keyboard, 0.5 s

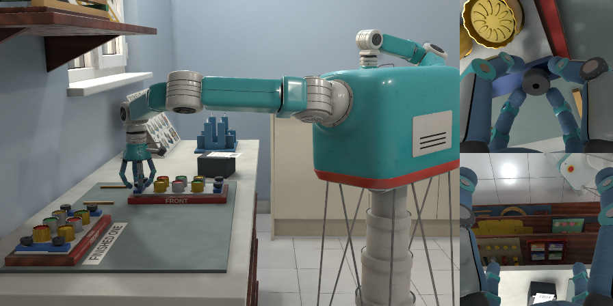R 476 199 1831, 0 100 0, -77 0 -63, 126, tips 0 -73 123, 72 0 123, 0 72 123, -72 0 123. L -281 396 1514, 0 100 1, 35 1 -93, 35, tips 0 24 123, 24 0 123, 0 -25 123, -24 0 123. Base. Camera 457, 0 20 98, 100 2 0

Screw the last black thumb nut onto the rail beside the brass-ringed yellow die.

L> e9 x14 thumb 0 -7 -1 index -7 0 -1 middle 0 5 -1 ring 5 0 0
